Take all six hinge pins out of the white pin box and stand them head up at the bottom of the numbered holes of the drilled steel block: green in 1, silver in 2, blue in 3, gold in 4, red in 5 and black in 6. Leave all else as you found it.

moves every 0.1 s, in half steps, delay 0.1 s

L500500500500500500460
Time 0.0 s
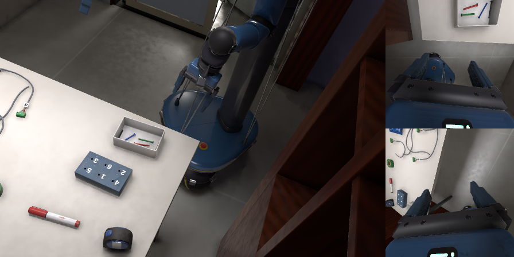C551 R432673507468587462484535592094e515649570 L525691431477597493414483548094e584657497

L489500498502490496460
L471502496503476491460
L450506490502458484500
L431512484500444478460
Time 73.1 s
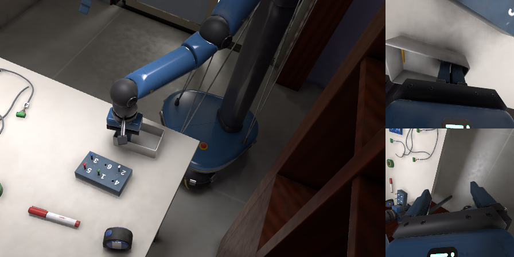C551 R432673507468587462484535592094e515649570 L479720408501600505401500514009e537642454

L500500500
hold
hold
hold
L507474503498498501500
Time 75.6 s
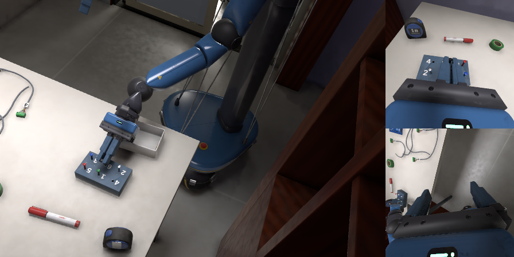C551 R432673507468587462484535592094e515649570 L466704376464545418408500540008e549651468

L502506503
L502502503505500497500
L503500505510500493500
L504498507519500492500
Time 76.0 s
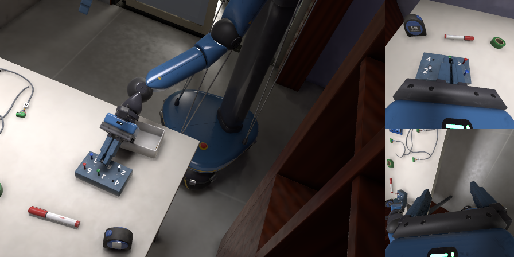C551 R432673507468587462484535592094e515649570 L466705377465548419408501540008e549651468

L506498508525498490500
L505498511528498488500
L503498512530500487500
L502498511528500488500
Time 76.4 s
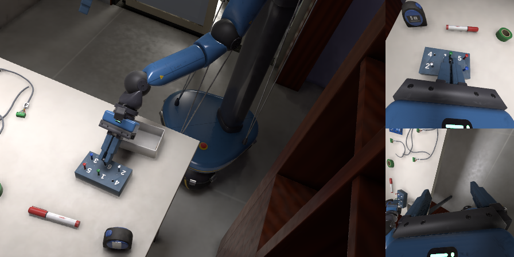C551 R432673507468587462484535592094e515649570 L467705379470565430408501540008e548651467

L504498509528500488500
L505500511529500485500
L504498509525500488500
L502498506517500493500
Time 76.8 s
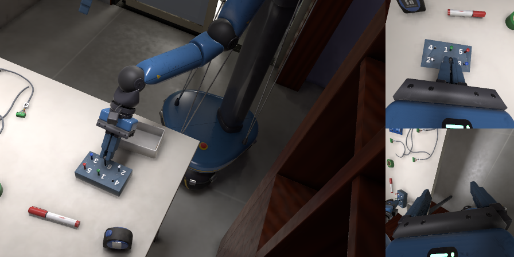C551 R432673507468587462484535592094e515649570 L468705381477581446408501540008e545648463

hold
hold
hold
L501508502
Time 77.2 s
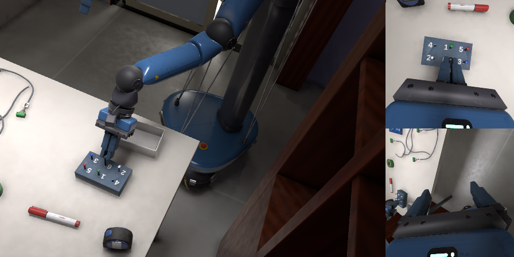C551 R432673507468587462484535592094e515649570 L468705382479584450408501540008e543647461

L500516500
L500518500
L500516500
L500514500
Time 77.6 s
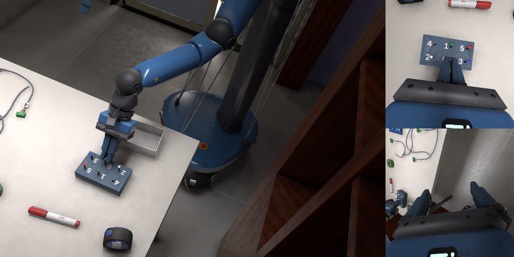C551 R432673507468587462484535592094e515649570 L468708382479584450408501540008e543647460

L500510500
hold
hold
hold
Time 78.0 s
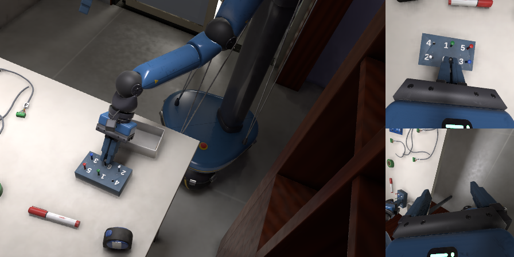C551 R432673507468587462484535592094e515649570 L468710382479584450408501540008e542646460

L500504500500500500504
hold
L501504502
hold
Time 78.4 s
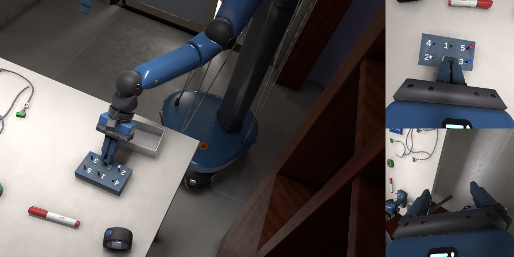C551 R432673507468587462484535592094e515649570 L468710382479584449408501540011e542646460

hold
hold
hold
hold
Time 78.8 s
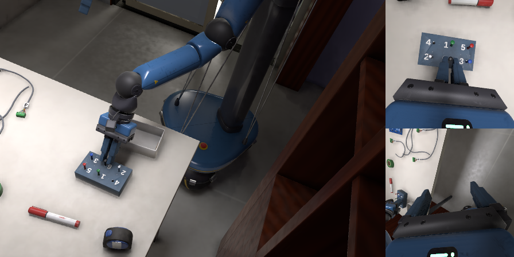C551 R432673507468587462484535592094e515649570 L468710382479584450408501540012e542646460

L508472504502498499500
L521448513505498497500
L546446532510496491500
L574458552516492484500
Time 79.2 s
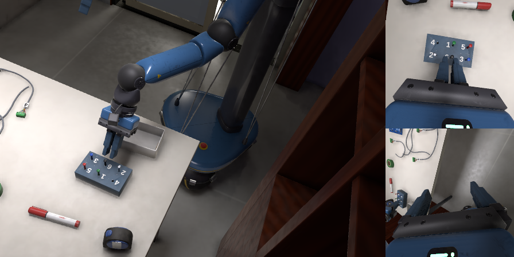C551 R432673507468587462484535592094e515649570 L472703384481586452408502539012e544648462

L590474562520490479500
L598492567523488477500
L593510563528490477500
L584522557530490477500
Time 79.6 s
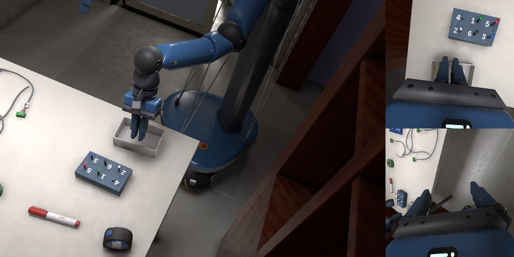C551 R432673507468587462484535592094e515649570 L491699398498594465406510533012e553652468

L562532542529492478500
L540536526524494482500
L518522512515496490500
hold
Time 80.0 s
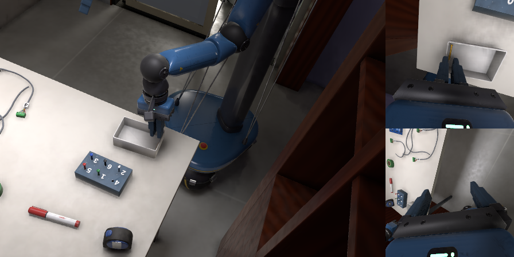C551 R432673507468587462484535592094e515649570 L503705406513598483406517531012e556653469

hold
hold
L500500500503500498488
L499502498508500497500
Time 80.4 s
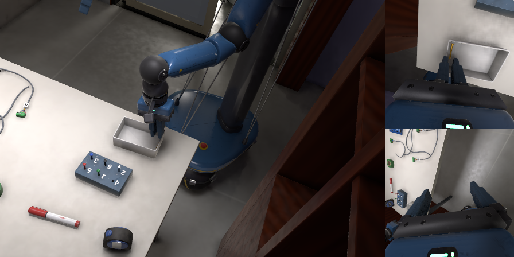C551 R432673507468587462484535592094e515649570 L503705406513598485406517530012e555653468

L499504498508498497500
L499504498509498496500
L499504498512498497500
L498506497515498494500
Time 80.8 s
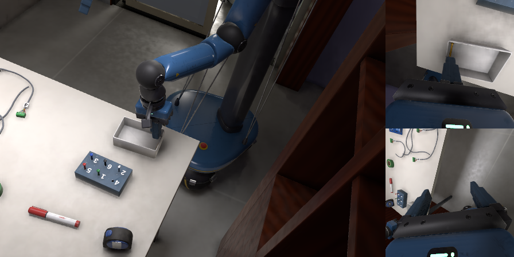C551 R432673507468587462484535592094e515649570 L503706406516598492407518531000e552651465

L496518493523496492500
L493526490530492492500
L496534491526492492500
L497536492518496495500
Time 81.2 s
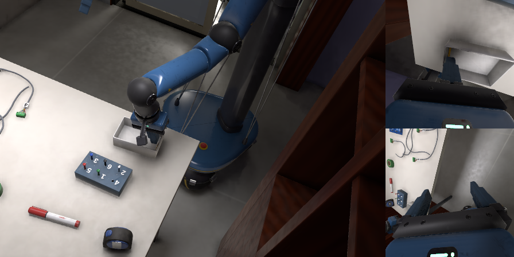C551 R432673507468587462484535592094e515649570 L502711404522597512406518530000e545646455

L502530496509498499500
L504522499
L504516502500500500500
L500508500
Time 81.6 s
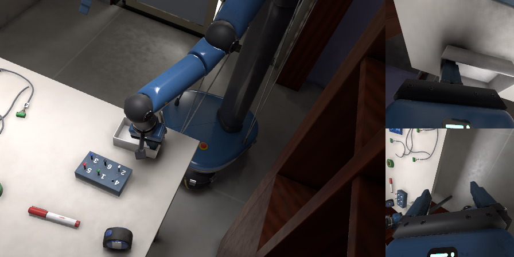C551 R432673507468587462484535592094e515649570 L502718403524595518406517530000e541641449

L496504501
L493504500
L489504502
L488504503
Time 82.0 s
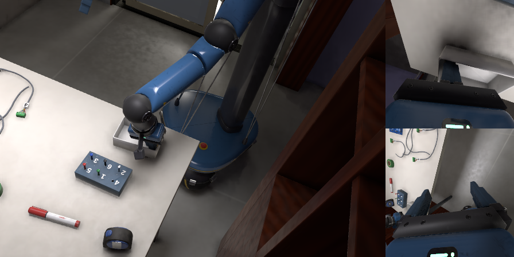C551 R432673507468587462484535592094e515649570 L501718403524595518406518530000e540640448

L492498503
L501490502
L511488498
L517494496
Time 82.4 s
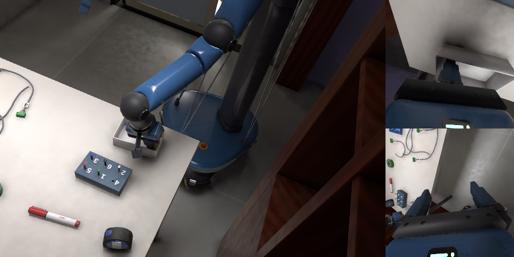C551 R432673507468587462484535592094e515649570 L500717404524595518406518530000e540640449

L512500497
L504504499
L500508500
L497508499
